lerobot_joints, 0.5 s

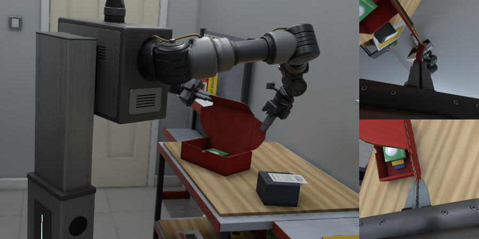R joints 105 30 -124 80 -41 34 -121, 618 -191 192, -1 47 -88, 100 3 0, 2. L joints 66 42 -82 95 -11 26 18, 583 63 257, 16 -98 -12, 67 2 74, 2. Torso joints 809. Base. Camera -795 -1184 599, 68 70 -23, 73 -68 8
{"right_j1.pos": 104.7, "right_j2.pos": 29.7, "right_j3.pos": -124.0, "right_j4.pos": 79.9, "right_j5.pos": -41.1, "right_j6.pos": 33.9, "right_j7.pos": -120.8, "right_grip.pos": 2, "left_j1.pos": 66.2, "left_j2.pos": 42.4, "left_j3.pos": -81.5, "left_j4.pos": 95.2, "left_j5.pos": -10.8, "left_j6.pos": 26.3, "left_j7.pos": 18.1, "left_grip.pos": 2, "t1.pos": 809.0, "forward.pos": 0.0, "left.pos": 0.0, "turn_left.pos": 0.0}

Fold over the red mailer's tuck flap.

{"right_j1.pos": 104.7, "right_j2.pos": 29.6, "right_j3.pos": -123.9, "right_j4.pos": 79.7, "right_j5.pos": -41.1, "right_j6.pos": 34.1, "right_j7.pos": -120.7, "right_grip.pos": 0, "left_j1.pos": 60.5, "left_j2.pos": 40.9, "left_j3.pos": -90.5, "left_j4.pos": 91.1, "left_j5.pos": 10.4, "left_j6.pos": 30.9, "left_j7.pos": -42.0, "left_grip.pos": 0, "t1.pos": 808.3, "forward.pos": 0.0, "left.pos": 0.0, "turn_left.pos": 0.0}
